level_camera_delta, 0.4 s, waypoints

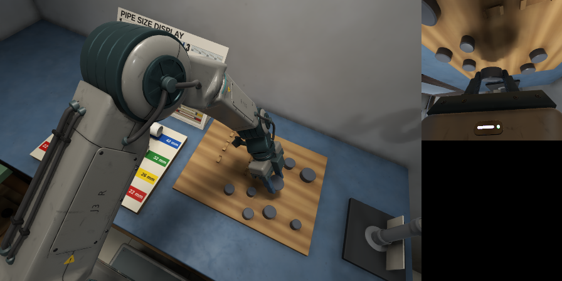R 251 613 267, 48 81 -33, 57 0 82, 47. Base. Camera 1493, 8 83 55, 100 -9 0

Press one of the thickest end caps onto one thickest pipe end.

R397506550528494543490 B500500500
